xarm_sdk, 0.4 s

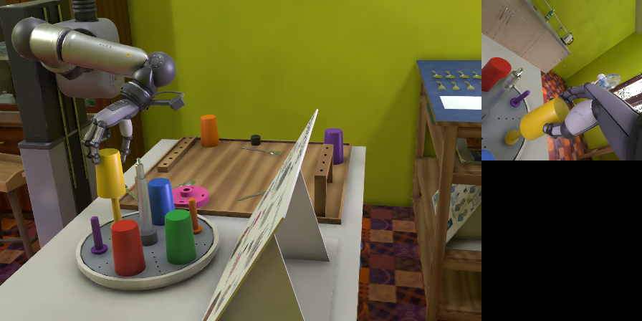R 373 -563 978, -15 -21 -97, -57 -78 26, 43, tips 13 10 105, 20 65 106, 6 65 105, -9 36 47. Base. Camera 863 -1429 1336, -24 90 -37, 97 24 -4
arm.set_servo_cartesian([373.0, -563.1, 977.6, 165.0, -0.2, -36.2])
arm.set_gripper_position(449)
arm.move_thumb(12.8, 9.9, 104.6)
arm.move_index(20.3, 65.0, 105.6)
arm.move_middle(5.6, 65.2, 105.2)
arm.move_ring(-9.1, 35.9, 46.8)
base.move(0.0, 0.0, 0.0)

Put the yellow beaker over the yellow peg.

arm.set_servo_cartesian([373.7, -562.0, 943.0, 166.7, -0.6, -36.2])
arm.set_gripper_position(291)
arm.move_thumb(12.9, 22.2, 103.6)
arm.move_index(19.7, 59.7, 105.0)
arm.move_middle(5.4, 58.9, 103.3)
arm.move_ring(-9.1, 36.0, 46.8)
